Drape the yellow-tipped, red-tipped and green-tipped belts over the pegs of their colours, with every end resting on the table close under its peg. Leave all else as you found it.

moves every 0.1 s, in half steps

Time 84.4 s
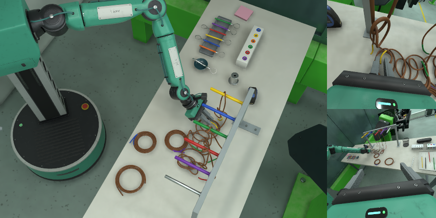C563 R361792366590543509500520402110e257842375 L549898436566567466455500411014e485801522

hold
hold
L498496500
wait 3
L486498503496492491500
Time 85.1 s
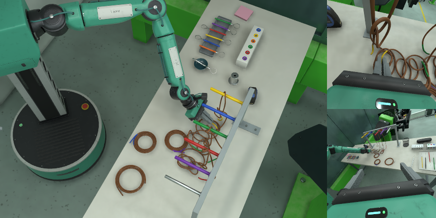C563 R361792366590543509500520402110e257842375 L549898436566567467455500411004e485801522

L476498504491486482500
L474500505491486480500
L478502504494488483500
L484508502496494491500
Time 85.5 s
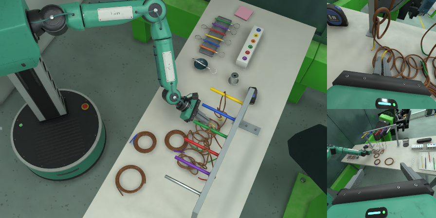C563 R361792366590543509500520402110e257842375 L545898437576557469462500407004e485803520

L488512501499498496500
L492508502
hold
hold
hold
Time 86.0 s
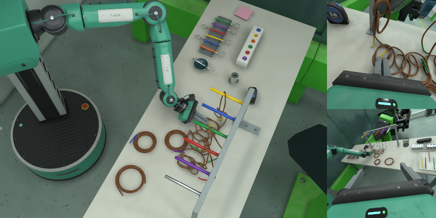C563 R361792366590543509500520402110e257842375 L543900437578554470464500407004e485804519

hold
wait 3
L496498501500500500511
hold
hold
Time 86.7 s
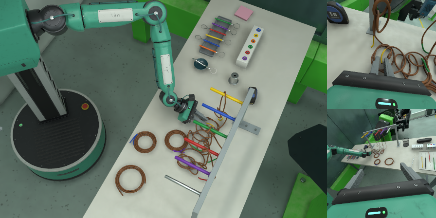C563 R361792366590543509500520402110e257842375 L543900437578555470464501407015e485804519

hold
L493484504
L482462509
L465444507
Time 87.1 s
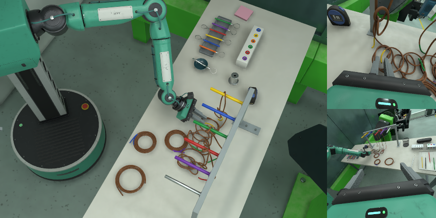C563 R361792366590543509500520402110e257842375 L541896438578555470464501407015e485802521

L451440500500504502500
L436442492501508504500
L424444486501510504500
L437456487501510504500
